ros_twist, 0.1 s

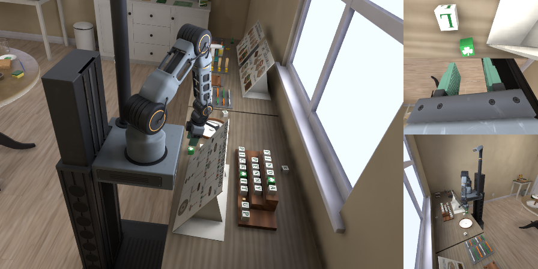R 215 284 86, -17 -5 -98, 25 -97 1, 44. Base. Camera 257 -831 959, 0 80 -60, 99 7 10

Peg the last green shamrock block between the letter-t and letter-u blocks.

twist: {linear: {x: -0.001, y: -0.001, z: -0.081}, angular: {x: 0.00, y: 0.00, z: 0.00}}
gripper: {position: 0.044}
cmd_vel: {linear: {x: 0.000, y: 0.000}, angular: {z: 0.00}}
